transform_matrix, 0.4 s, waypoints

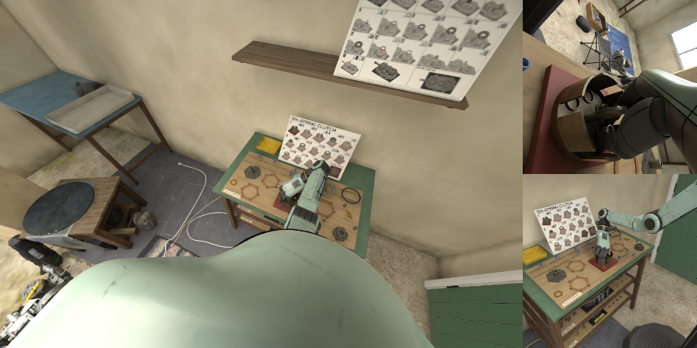R 559 102 55, 17 33 -93, -85 52 3, 3, tips 20 41 149, 21 73 149, 8 53 81, -13 50 73. Base. Camera 53 20 926, 53 25 -81, 43 -90 0
matrix: -0.495 -0.851 0.174 0.559 -0.784 0.524 0.335 0.102 -0.376 0.029 -0.926 0.055; gripper: 0.003; thumb: 0.020 0.041 0.149; index: 0.021 0.073 0.149; middle: 0.008 0.053 0.081; ring: -0.013 0.050 0.073
base: 0.000 0.000 0.000

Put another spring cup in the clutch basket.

matrix: -0.494 -0.852 0.175 0.559 -0.784 0.523 0.334 0.101 -0.376 0.028 -0.926 0.053; gripper: 0.000; thumb: 0.021 0.043 0.147; index: 0.021 0.070 0.149; ring: -0.013 0.050 0.072
